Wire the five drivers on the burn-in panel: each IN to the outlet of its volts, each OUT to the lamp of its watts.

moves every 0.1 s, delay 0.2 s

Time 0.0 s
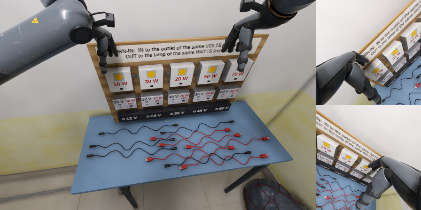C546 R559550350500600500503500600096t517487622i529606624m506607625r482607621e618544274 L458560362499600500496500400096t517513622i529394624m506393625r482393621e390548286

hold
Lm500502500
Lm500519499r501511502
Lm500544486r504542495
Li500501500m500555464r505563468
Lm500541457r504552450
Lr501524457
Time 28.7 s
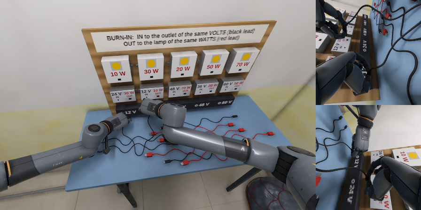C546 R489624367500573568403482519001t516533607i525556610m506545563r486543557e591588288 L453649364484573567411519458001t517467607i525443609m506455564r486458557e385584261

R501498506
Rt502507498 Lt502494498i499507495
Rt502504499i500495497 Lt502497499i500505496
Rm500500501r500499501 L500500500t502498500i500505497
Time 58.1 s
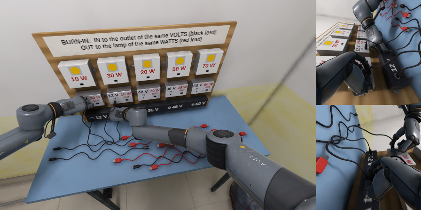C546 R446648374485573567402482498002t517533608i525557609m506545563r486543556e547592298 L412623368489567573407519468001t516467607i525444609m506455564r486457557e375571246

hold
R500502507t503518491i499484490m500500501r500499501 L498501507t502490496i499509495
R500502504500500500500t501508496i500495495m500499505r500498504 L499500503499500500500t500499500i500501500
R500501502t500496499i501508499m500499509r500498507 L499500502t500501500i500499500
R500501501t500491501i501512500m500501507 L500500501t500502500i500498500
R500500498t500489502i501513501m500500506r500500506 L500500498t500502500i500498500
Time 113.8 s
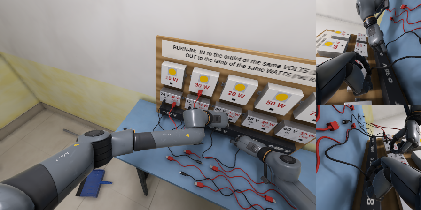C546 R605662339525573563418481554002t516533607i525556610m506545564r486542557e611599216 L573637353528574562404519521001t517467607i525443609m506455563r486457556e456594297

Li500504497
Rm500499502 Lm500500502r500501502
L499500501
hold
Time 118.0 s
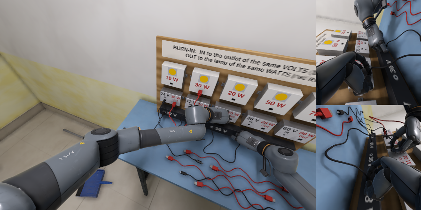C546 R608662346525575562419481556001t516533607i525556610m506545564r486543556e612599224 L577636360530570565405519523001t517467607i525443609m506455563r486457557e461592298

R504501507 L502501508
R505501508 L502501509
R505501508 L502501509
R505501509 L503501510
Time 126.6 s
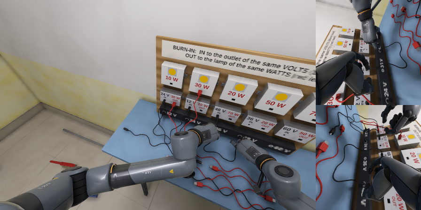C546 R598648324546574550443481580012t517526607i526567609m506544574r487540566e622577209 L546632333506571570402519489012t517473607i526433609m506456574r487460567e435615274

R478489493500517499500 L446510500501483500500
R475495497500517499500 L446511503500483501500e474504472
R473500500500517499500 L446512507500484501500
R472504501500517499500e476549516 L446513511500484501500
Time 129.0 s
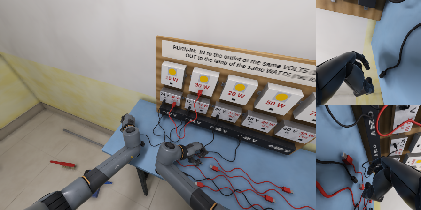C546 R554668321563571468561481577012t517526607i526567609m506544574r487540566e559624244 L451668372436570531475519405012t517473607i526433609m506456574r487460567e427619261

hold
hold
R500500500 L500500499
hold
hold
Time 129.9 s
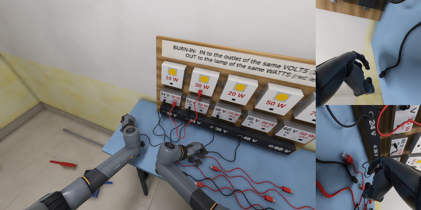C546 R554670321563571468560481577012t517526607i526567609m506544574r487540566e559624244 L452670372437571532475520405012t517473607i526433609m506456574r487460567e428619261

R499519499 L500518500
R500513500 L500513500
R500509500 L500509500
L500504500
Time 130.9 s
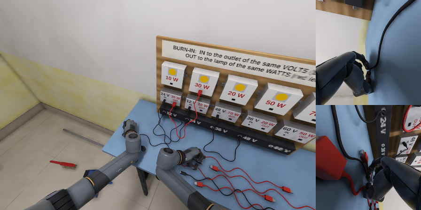C546 R553679321563571469560481577011t515527607i526566609m506544574r487540566e557624245 L452679372437571532474520406011t516473607i526433609m506456574r487460567e430619263

L498502502
Rt505498501 L498504502
R502504500
hold
R501504500
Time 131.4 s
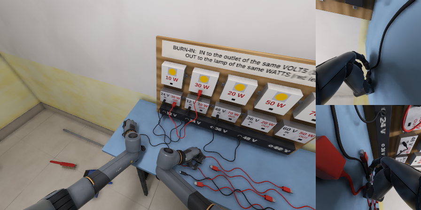C546 R553679321563571469560481577011t516527607i526566609m506544574r487540566e557624246 L452679372437571532474520406012t517474607i526433609m506456574r487460567e430619264

Rt505498502
Rt503501501i500498500 Lt501498501i500503500
Rt501504501i499495501 Lt501496501i500505500
Ri500495500 Li500505500
Rt501504500i499495500 Lt501497500i500505500
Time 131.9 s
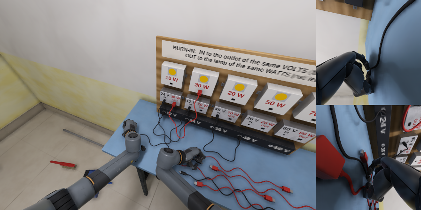C546 R553679321563571469560481577010t516528607i525564609m506544574r487540566e557624246 L452679372437571532474520405010t516472607i526436609m506456574r487460567e430619264

Ri500495500 Li500505500
Ri500495500 Lt501498500i500505500
Rt502503500i500495500 Lt500498500i499505500
Ri499495500 Lt500497500i499505500
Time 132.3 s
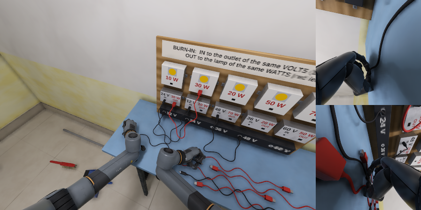C546 R553679321563571469560480577005t516531607i525560609m506544574r487540566e557624245 L452679372437571532474520406004t517469607i525441609m506456574r487460567e430619263

Rt501504500i499495500 Lt500501500i500501500
Rt501500500i500499500 Lt501498498i500503498m500500499r500500499
Rt502503498i500496498r500500499 Lt501495497i499505496m500500497r500500497
Rt502506497i500493496m500500497r500500497 Lt501493497i499507496
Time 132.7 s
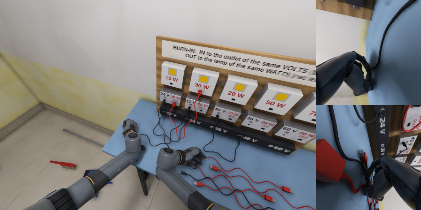C546 R553679321563571469560480577002t516532608i525558609m506544574r487540566e557624245 L452679372437571533474520406003t517469608i525442609m506456574r487460566e430619263

Rt502508497i499492496 Lm500500497r500500497
R500502499m500500497r500500497 L500501499t501494498m500500497r500500497
R500500499m500500497r500500497 L500499499m500500497r500500497
R501495499m500500497r500500497e505500500 L499494500t501494498i499507497m500500497r500500497
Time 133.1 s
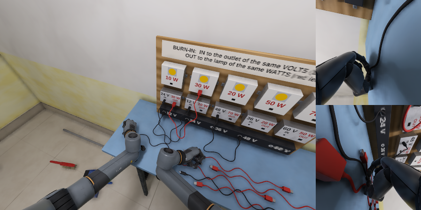C546 R554679321563571469560480577001t516533607i525557608m506544572r487540563e557624245 L452679372437571532474520406001t517467606i525443608m506456570r487460563e430619263

R501489499m500500497r500500497 L499488500t501495499m500500497r500500497e493498500
R500480500t502505498i500494497m500500497r500500497 L500479500t501497500i500504499m500500497
R500476499t502503499i500496498m500500497 L500475500t501498500i500503499m500500497r500499498
R500483499t501503499m500500497r500501499 L500483500m500499498
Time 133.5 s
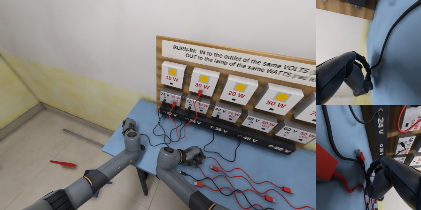C546 R554675320563571469560481577001t516533607i525557609m506544568r487540560e559624244 L452674372437571532474520406001t517468607i525443609m506456567r487460559e428618262

Lm500499500r500498500
R500499501r500502499 L500500500
Rr500501500
Rm500500501
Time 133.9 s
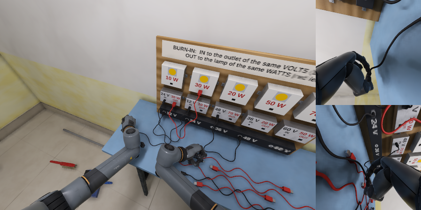C546 R554670320563571468560481577001t517533607i525557609m506544565r487541558e560624244 L452670372437571532474520406002t517468608i525443609m506455565r487458558e427618261

hold
hold
L500500499
hold
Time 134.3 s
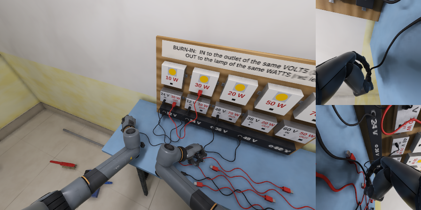C546 R554670320563571468560481577001t517533607i525557609m506544566r487542558e559624244 L452670372437571532474520406002t517468608i525443609m506455566r487458558e427618261

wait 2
R495496495500493501500 L499494488500505500500
R489491491500485501500 L498489476500510499500
R482488493500482501500 L502484467500513499500t501497499i500504498
R478486500500482501500t501504499i500495498 L509481464499513499500t501496498i500504497
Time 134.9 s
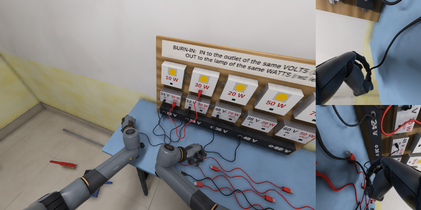C546 R552669319564571473555481581001t517533607i525557609m506544566r487542558e562625239 L451669368439571535469519407002t517468608i525443609m506455566r487458558e421618255

R480483505500482501500t501503499i500496498m500501499r500500499 L515481465499513499500t501495498i500505497m500500499r500500499
R486479505500482501500 L519482468499512500500t501494498i500506497m500500498
R491475500500483501500r500500501 L522482470499512500500t501494498r500499498e482492483
R494473494500483501500t501504499i500495498r500500501e526495491 L523481470499512499500t501493497i499507496e482491486
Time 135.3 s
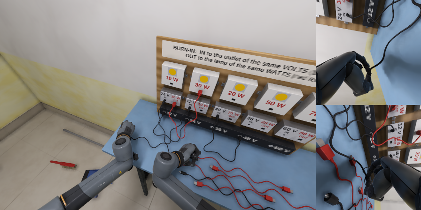C546 R544662321568572491531482593002t517533607i525557609m506545565r487542558e568624238 L456661354448573545452519414002t517468607i525443609m506455565r487458558e412616243

R497473490500482501500t501505498r500501500 L523480470499513499500
R499474488500482501500t501506498i499494497m500500499r500501498 L524479472500513499500t501492497i499508495
R500474487500483501500 L524478474500512500500
R501474487500483501500t502507497i500493496m500500499 L525478475499512500500
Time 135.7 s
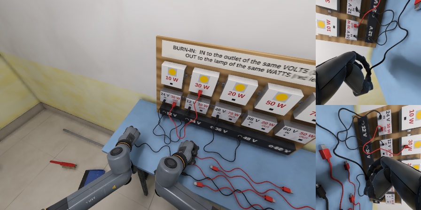C546 R542651318567573510506482598002t517533607i525557609m506545565r487543558e580622233 L466652341458573554437519425002t517467607i525443609m506455564r486457556e405613238

R502475486500482501500 L524476476499513499500t502494498i500507496
R503476485500482501500t502508497i499492495 L523475477499513499500t502493498i499508496
R503477485500483501500e536478489 L520475480499512499500
R503480487500483501500 L516476484499512499500t502494498
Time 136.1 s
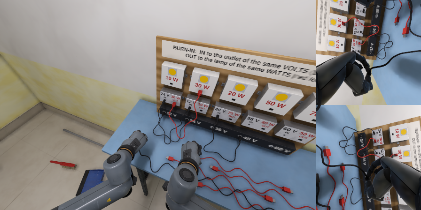C546 R542640313561575527480482596001t516533607i525557609m506545564r486543557e594615225 L477642330470574560424519438002t517467607i525443609m506455564r486457556e400609236

R503484490500482501500 L511478489499513499500t502493497
R502488492500483501500t502507497i499492496 L506482493499512499500t502494498
R501494495500490500500t502508497 L502490497499507499500t501496499i499505497
R500498498500497500500t502507497 Lt501497499i500504497r500501501
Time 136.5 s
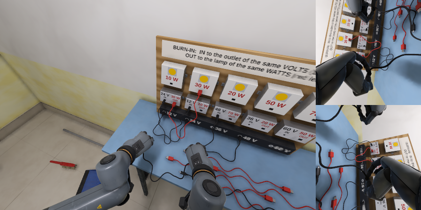C546 R543632308551575542455481588001t516533607i525557609m506545564r486543557e609603222 L484632324482575564414520453002t517467607i525443609m506455564r486457556e394604239

Rt502505498i500495497 Lm500500501
Rt502504499 Lm500500502r500501502
Rm500500501r500499501 L500500500
Rt501504499
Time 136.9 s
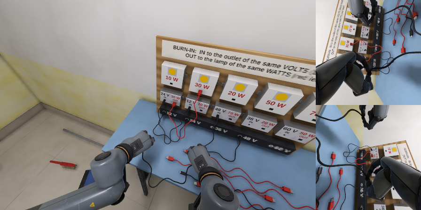C546 R543631307548575545451481585002t516533607i525557610m506545564r486543557e610601221 L484630324485576564412520456002t517468608i525443609m506455564r487458557e393602240

Ri500496498m500499502
hold
B500500501
B500500506
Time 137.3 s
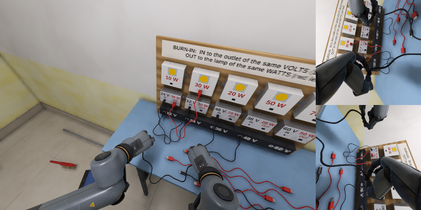C546 R543631307548575545451481585002t517533608i525557609m506544565r487542558e610601221 L484630324485576564412520456002t517468608i525443609m506455566r487458558e393602240

B500500516
B500500530
L499500500 B500500542
L498500500 B500500552
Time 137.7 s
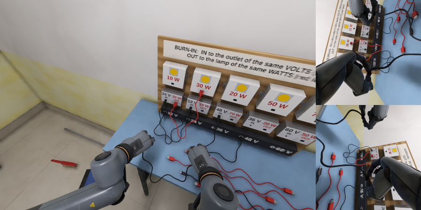C546 R543631307548575545451481585001t517533608i525557610m506544566r487542558e610601223 L484630324485576564412520456002t517468608i525443609m506455566r487458558e392602238

R499500501 B500500560
R499500501 B500500567
B500500573
B500500577
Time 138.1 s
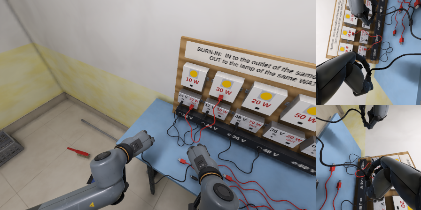C546 R543631308548575545451481585001t517533608i525557610m506544566r487542558e610601224 L484631324485576564412520456002t517468608i525443609m506455566r487458558e392602237

L499500499 B500500579
B500500579
B500500577
B500500573
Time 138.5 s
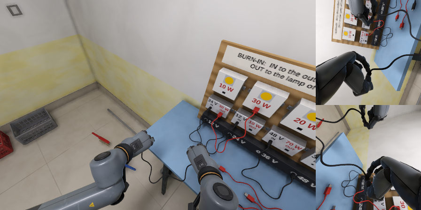C546 R543631308548575545451481585001t517533608i525557610m506544566r487542558e610601225 L484631324485576564412520456002t517468608i525443609m506455566r487458558e392602236

B500500567
B500500559
B500500550
L501500500 B500500540
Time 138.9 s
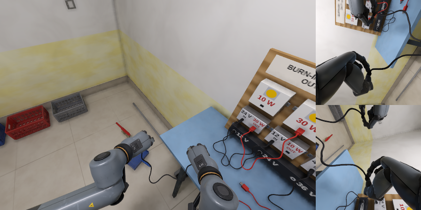C546 R543631308548575545451481585001t517533608i525557610m506544566r487542558e610601224 L484631324485576564412520456002t517468608i525443609m506455566r487458558e392602237

B500500529
R501500499 B500500517
L502499500 B499500506
B491500500
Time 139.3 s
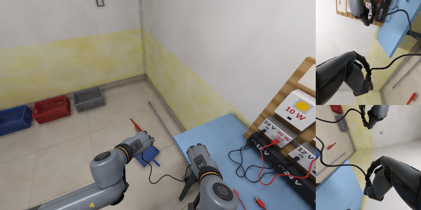C546 R543631308548575545451481585001t517533608i525557610m506544566r487542558e610601222 L484631324485576564412520456002t517468608i525443609m506455566r487458558e393602239

B479500499
L500499497 B466500499
B455500499
B445500499
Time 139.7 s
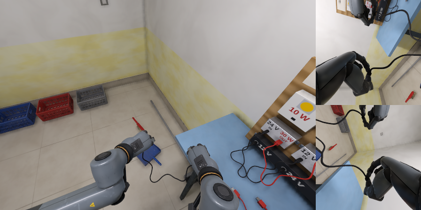C546 R543631307548576544451482585001t517533608i525557610m506544566r487542558e610601217 L484631323485576563412519456002t517468608i525443609m506455566r487458558e393602236

B440500500
B437500500
B437500500
B441500500
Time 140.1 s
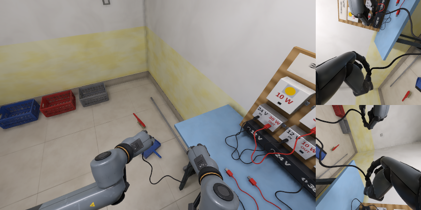C546 R543631307548575545451481585001t517533608i525557610m506544566r487542558e610601218 L484630324485576564412520456002t517468608i525443609m506455566r487458558e393603237

B447500500
B456500500
B467500499
B480500499
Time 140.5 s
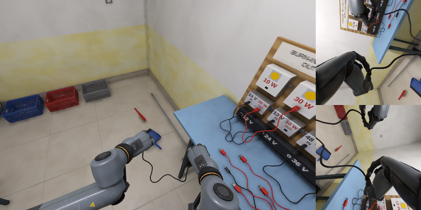C546 R543630308548575545451481585001t517533608i525557610m506544566r487542558e610601220 L484630324485575564412520456002t517468608i525443609m506455566r487458558e393603239

hold
B501500495
B504500487
B504500477
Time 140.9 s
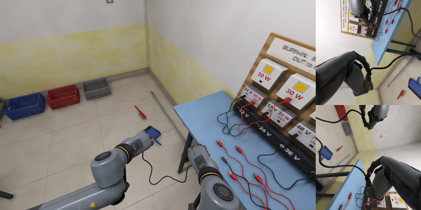C546 R543631308548575545451481585001t517533608i525557610m506544566r487542558e610601222 L484630324485575564412520456002t517468608i525443609m506455566r487458558e393603241

R501499498 B505500468
B507500460
B508500452
R501501502 B509500445
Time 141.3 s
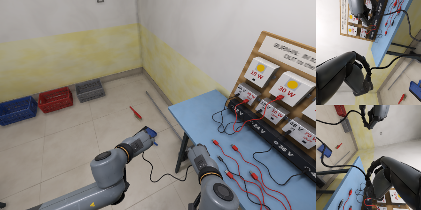C546 R543631307548575545451481585001t517533608i525557610m506544566r487542558e610601220 L484630324485576564412520456002t517468608i525443609m506455566r487458558e393603242

L501501502 B511499440
B512499434
B512499429
B513499425
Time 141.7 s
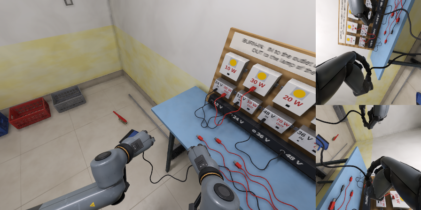C546 R543631307548575545451481585001t517533608i525557610m506544566r487542558e611601219 L485631324485576564412520456002t517468608i525443609m506455566r487458558e394603243

B514499421
B514499418
L501500500500501500500 B514499416
B514499416
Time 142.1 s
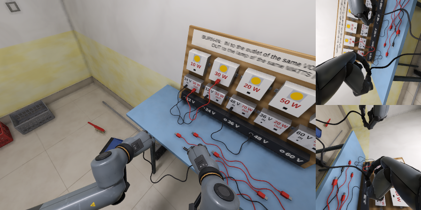C546 R543631307548575545451481585001t517533608i525557610m506544566r487542558e611601218 L485631324485576564412520456002t517468608i525443609m506455566r487458558e394603244

R501500499 B514499417
B514499417
B514499420
B514499423
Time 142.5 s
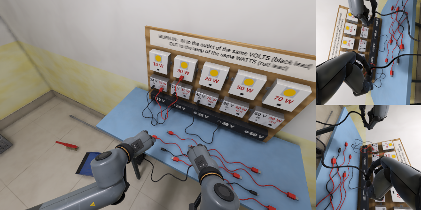C546 R543631307548575545451481585001t517533608i525557610m506544566r487542558e611601218 L485631324486576564412520457002t517468608i525443609m506455566r487458558e394603244

B513499427
L499500500 B512499431
B510499438
B509499444
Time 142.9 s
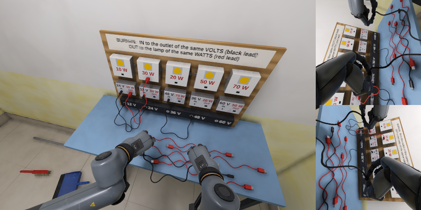C546 R543631307548575545451481585001t517533608i525557610m506544566r487542558e611601218 L485631324486576564412520457002t517468608i525443609m506455566r487458558e393602243

B509499451
R499499500 B508499458
B506499466
L499500500 B504499474
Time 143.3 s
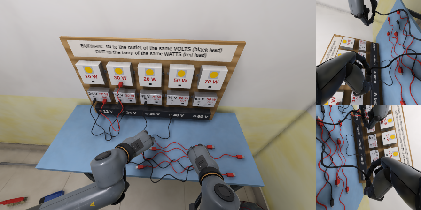C546 R543631307548575545451481585001t517533608i525557610m506544566r487542558e610601220 L485631324486576564412520457002t517468608i525443609m506455566r487458558e393602242

B503499483
R499500499 L499499498501499500500 B502499491
hold
hold
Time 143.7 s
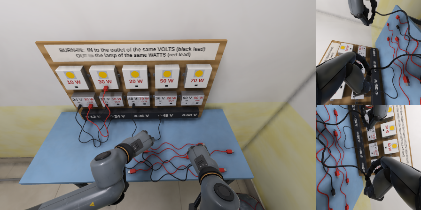C546 R543631307548575545451481585001t517533608i525557610m506544566r487542558e610601221 L484631324486576564412520457002t517468608i525443609m506455566r487458558e393602240

hold
hold
B500500500
hold
